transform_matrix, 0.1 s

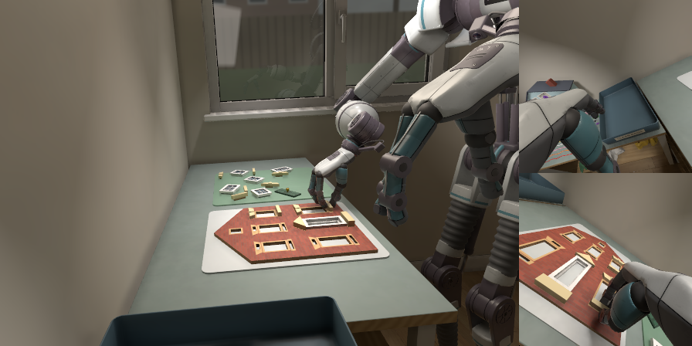R 478 -140 35, 4 -1 -100, 99 -17 4, 6, tips 22 46 153, 29 72 154, 6 72 154. L 672 483 282, 0 0 -100, -100 0 0, 119, tips 21 13 152, 30 -130 154, 6 -130 154. Base. Camera 977 780 418, -28 -92 -26, -95 30 -5
right matrix: 0.168 0.985 0.036 0.478 0.986 -0.167 -0.015 -0.140 -0.009 0.038 -0.999 0.035; gripper: 0.006; thumb: 0.022 0.046 0.153; index: 0.029 0.072 0.154; middle: 0.006 0.072 0.154
left matrix: 0.001 -1.000 0.001 0.672 -1.000 -0.001 0.000 0.483 0.000 -0.001 -1.000 0.282; gripper: 0.119; thumb: 0.021 0.013 0.152; index: 0.030 -0.130 0.154; middle: 0.006 -0.130 0.154
base: 0.000 0.000 0.000

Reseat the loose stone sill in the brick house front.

right matrix: 0.168 0.985 0.036 0.478 0.986 -0.168 -0.015 -0.141 -0.009 0.038 -0.999 0.034; gripper: 0.005; thumb: 0.022 0.045 0.153
left matrix: 0.001 -1.000 0.001 0.673 -1.000 -0.001 0.000 0.483 0.000 -0.001 -1.000 0.282
